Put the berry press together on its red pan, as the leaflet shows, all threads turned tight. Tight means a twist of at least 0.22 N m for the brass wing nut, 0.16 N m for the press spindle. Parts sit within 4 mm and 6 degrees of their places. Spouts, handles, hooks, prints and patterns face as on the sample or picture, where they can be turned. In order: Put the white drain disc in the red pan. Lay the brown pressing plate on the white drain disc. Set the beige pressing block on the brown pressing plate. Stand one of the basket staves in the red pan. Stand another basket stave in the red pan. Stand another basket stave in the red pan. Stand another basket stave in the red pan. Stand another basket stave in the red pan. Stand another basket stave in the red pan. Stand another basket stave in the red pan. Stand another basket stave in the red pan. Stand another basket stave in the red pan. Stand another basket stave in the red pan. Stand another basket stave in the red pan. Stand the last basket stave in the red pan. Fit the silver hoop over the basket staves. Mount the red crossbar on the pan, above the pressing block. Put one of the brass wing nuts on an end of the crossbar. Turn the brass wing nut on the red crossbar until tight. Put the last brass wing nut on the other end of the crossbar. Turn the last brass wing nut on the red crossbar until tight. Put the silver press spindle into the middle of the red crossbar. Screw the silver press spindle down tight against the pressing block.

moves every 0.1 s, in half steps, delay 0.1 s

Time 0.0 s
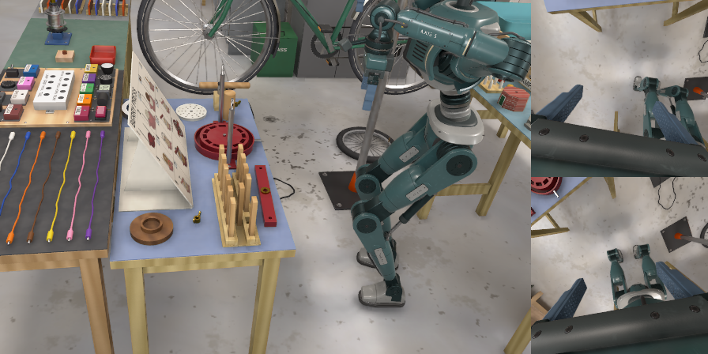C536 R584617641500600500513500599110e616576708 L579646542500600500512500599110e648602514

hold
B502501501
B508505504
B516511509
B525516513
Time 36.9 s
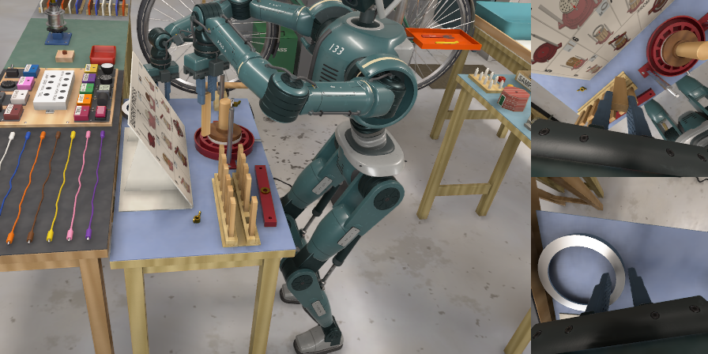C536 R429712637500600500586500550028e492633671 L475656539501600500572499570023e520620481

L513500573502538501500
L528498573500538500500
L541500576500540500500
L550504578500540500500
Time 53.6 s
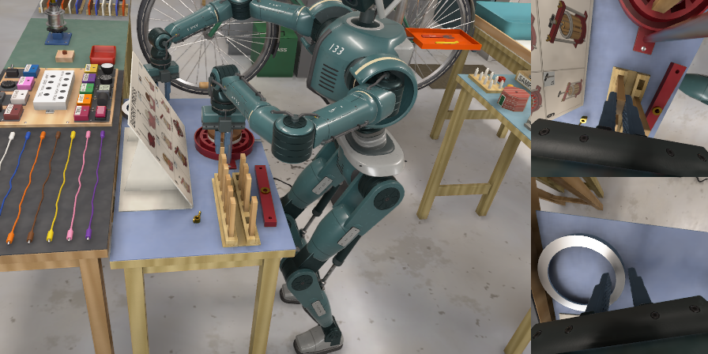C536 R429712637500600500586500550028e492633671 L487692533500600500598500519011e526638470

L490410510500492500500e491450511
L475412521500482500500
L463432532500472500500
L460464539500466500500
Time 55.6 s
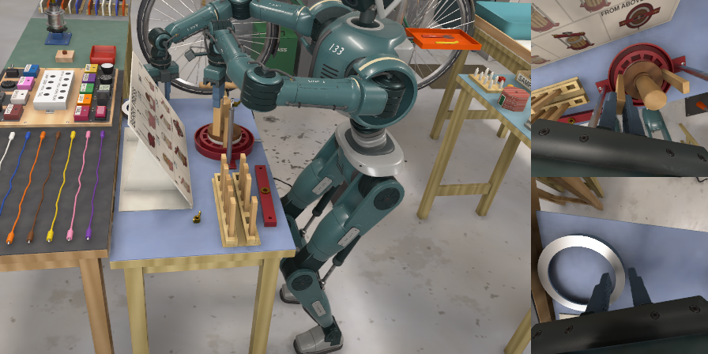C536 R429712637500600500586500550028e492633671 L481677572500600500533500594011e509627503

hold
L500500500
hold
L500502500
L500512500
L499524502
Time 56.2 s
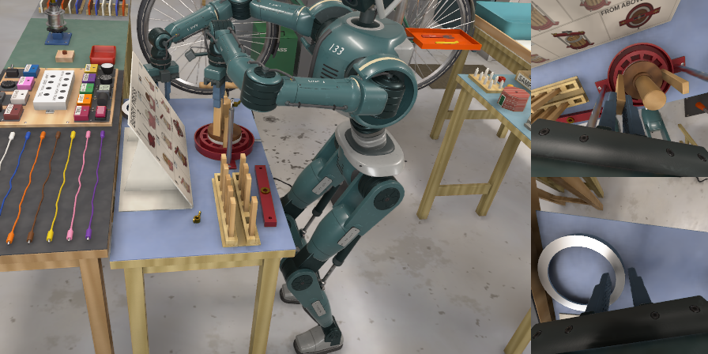C536 R429712637500600500586500550028e492633671 L481677572501600500533500595011e509627503

L499534502
L500536500
L501534498
L500528500
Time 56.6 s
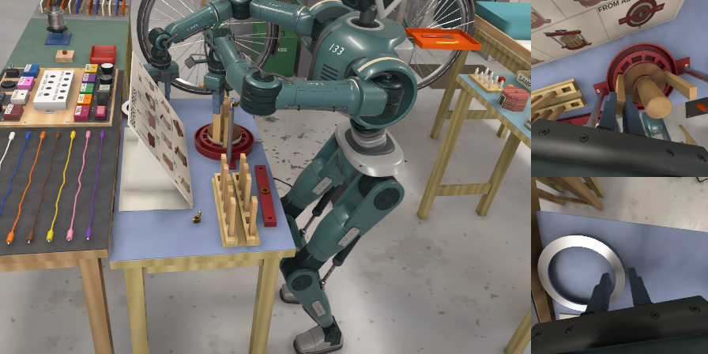C536 R429712637500600500586500550028e492633671 L481684572501600500533500595011e508631503

L500526500
L500524500e500504500
L500520500
L500516500
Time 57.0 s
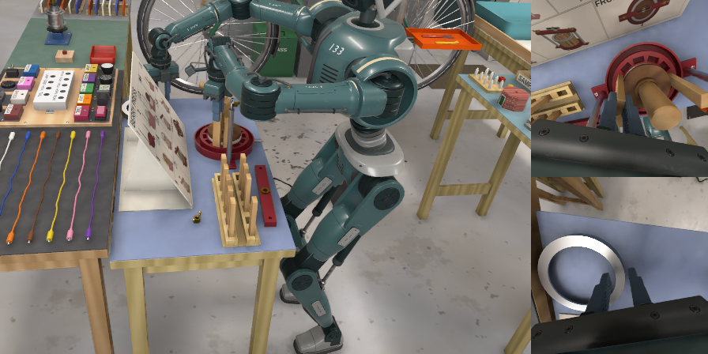C536 R429712637500600500586500550028e492633671 L481689572501600500533500595011e508633503

hold
hold
L500502500500500500510
hold
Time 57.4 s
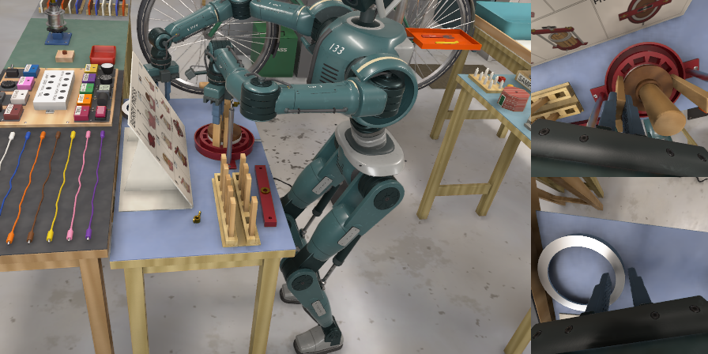C536 R430712637500600500586500550028e492633671 L481691572501600500533500595011e508634503

L500502500
hold
L500496500
L500478500
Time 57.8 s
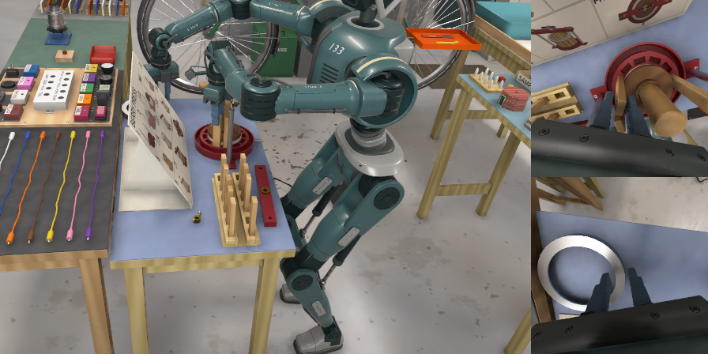C536 R429712637500600500586500550028e492633671 L481691572501600500533500595021e508634503

L498456496500502500500
L496432486499506502500
L495422472500514500500
L490442450500524500500
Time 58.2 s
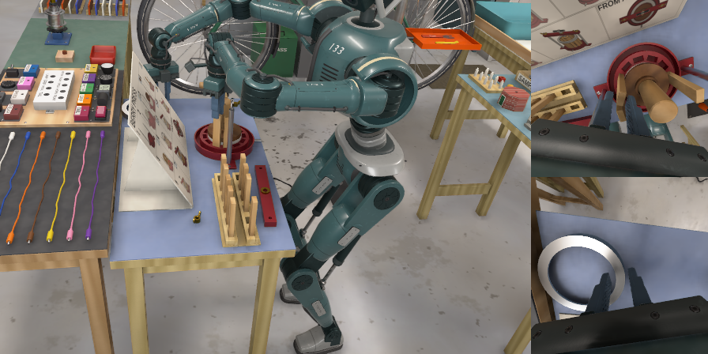C536 R429712637500600500586500550028e492633671 L481683571500600500534500594021e509630502

L488472433498532499500
L495496428498536499500
L506508433500538500500
L517512436500538500500e528506440
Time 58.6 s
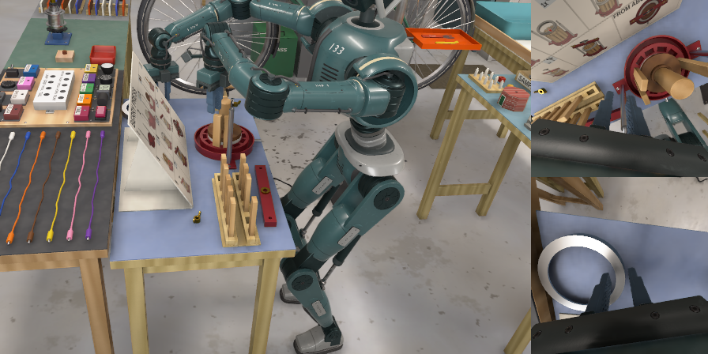C536 R429712637500600500586500550028e492633671 L479675561501600499550500586021e512627493

L524512439500538500500e529506446
L532512443500538500500e533508444
L536514447500536500500e536510444
L541514448500536500500e538508448
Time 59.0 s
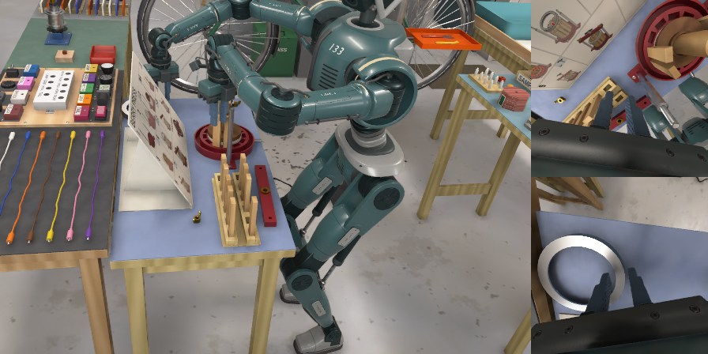C536 R429712637500600500586500550028e492633671 L484678546500600500575500566021e519629480

L542514449498536499500
L543512448498538499500
L542512449500538500500
L541514454500534500500
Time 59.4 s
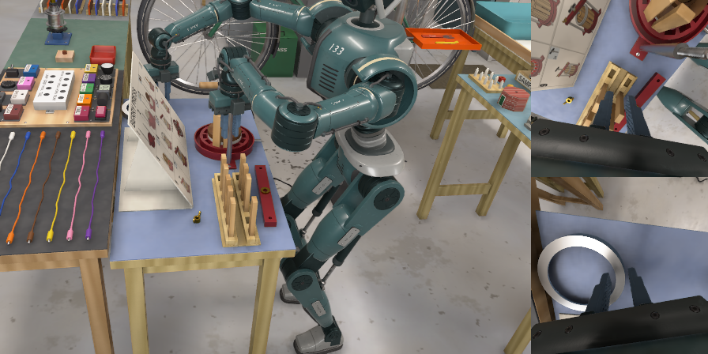C536 R429712637500600500586500550028e492633671 L493681535500600500590500544021e527631469

L537516458500532500500
L528516466498524499500
L520516475498516499500
L510510488500508500500
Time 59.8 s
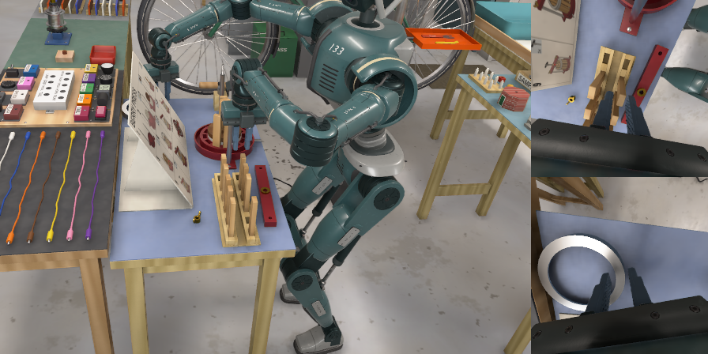C536 R429712637500600500586500550028e492633671 L500684526500600500597500523021e536633461

L504504495500504500500
hold
hold
hold
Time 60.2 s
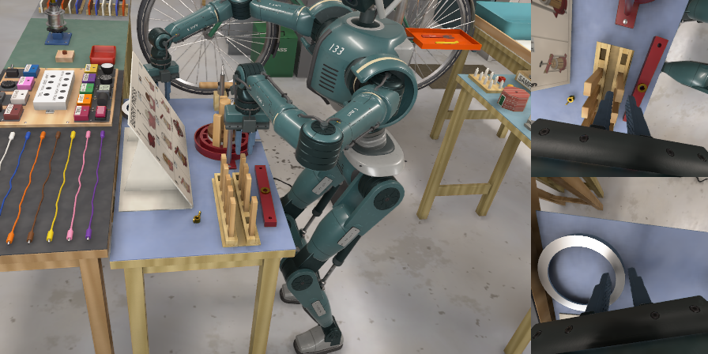C536 R429712637500600500586500550028e492633671 L502685525500600500598500519021e538634460

L500520500
L500538500
L500542500501498498500
L500532500
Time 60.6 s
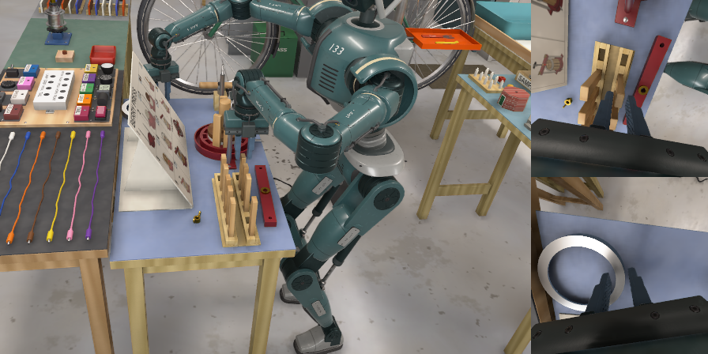C536 R429712637500600500586500550028e492633671 L502690525500600500598500519021e538636460

L500518500
hold
hold
L500500500500500500479
hold
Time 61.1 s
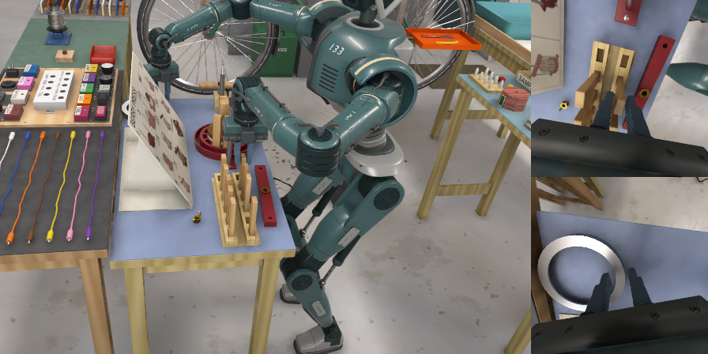C536 R429712637500600500586500550028e492633671 L502693525501600500598499520021e538638460

hold
hold
hold
hold
L500476500
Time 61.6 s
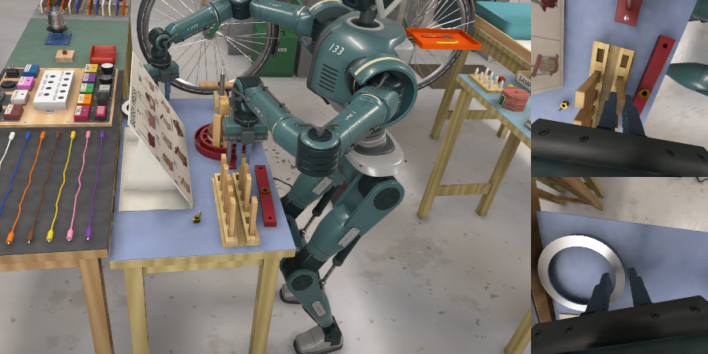C536 R429712637500600500586500550028e492633671 L502693525501600500598499520011e538638460

L499450502e496472502
Re499500502 L492426516500496500500e484458513
L483414533500490500500
L470420558500484500500
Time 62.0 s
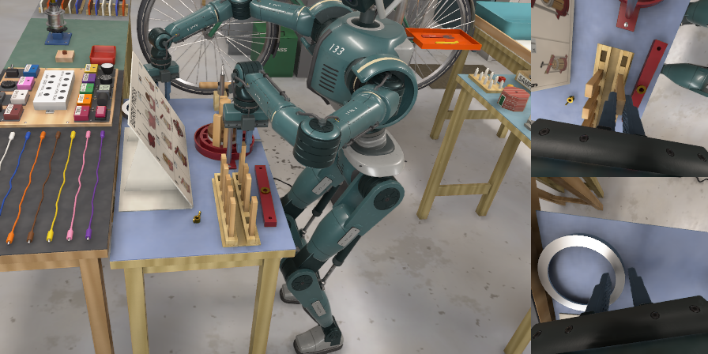C536 R430712637500600500586500550028e492633671 L501684526500600500598500521011e537633460

L458432579500478500500
L454442590500476500500
L453444591500474500500
L454444590502474501500e447460586
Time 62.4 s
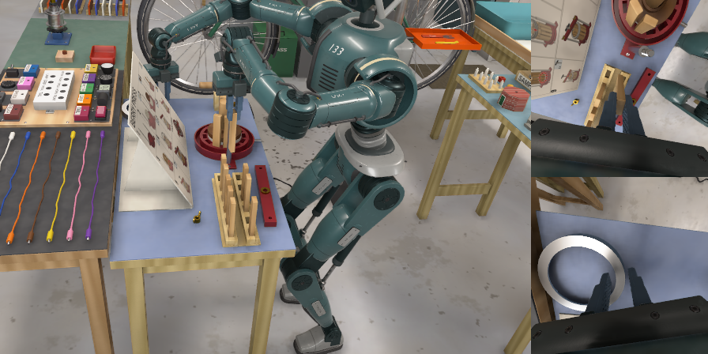C536 R429712637500600500586500550028e492633671 L492668543501600500593499537011e524625474

L454444590502474501500e455456592
L454444590502474501500e462456596
L454446590500474500500
L452454590499474502500
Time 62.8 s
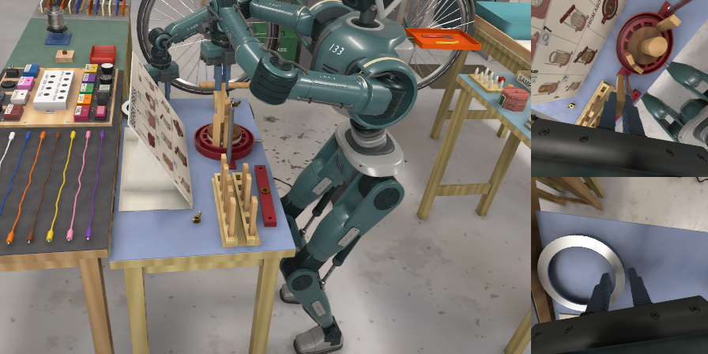C536 R429712637500600500586500550028e492633671 L482656562501600500584499554011e514616493

L454472587500476503500
L470528558502484501500
L487582525502492501500
L495606503e489550491
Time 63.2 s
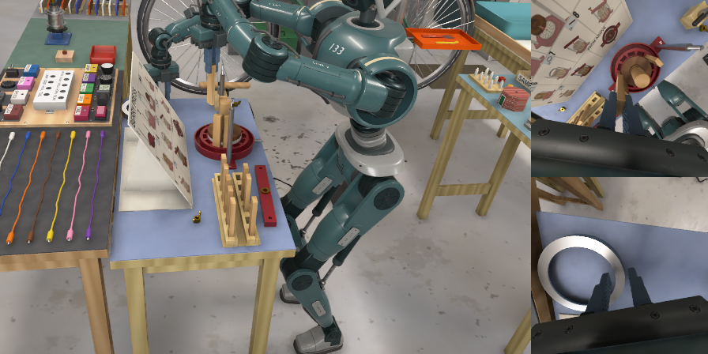C536 R430712637500600500586500550028e492633671 L475656577501600500576500565011e509613512

L498600499e492542491
L500576500
L500552500
L498528499
